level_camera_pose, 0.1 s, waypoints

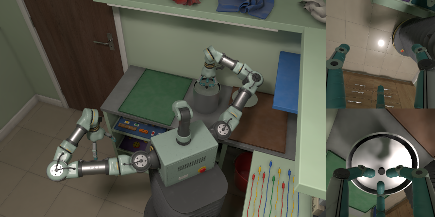R 241 1163 1264, 0 100 0, -21 0 -98, 27, tips 0 -21 132, 19 11 132, -19 11 132. L -383 1209 846, 0 100 0, 92 0 40, 142, tips 0 82 147, 71 -41 147, -71 -41 147. Base. Camera 1351, -2 74 68, 100 3 0
R560791566500600500479500402027t500500500i500500500m500500500 L404802462500600500592500540142t500500500i500500500m500500500 B500500500

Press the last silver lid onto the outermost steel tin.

R570786586500600500480500402027
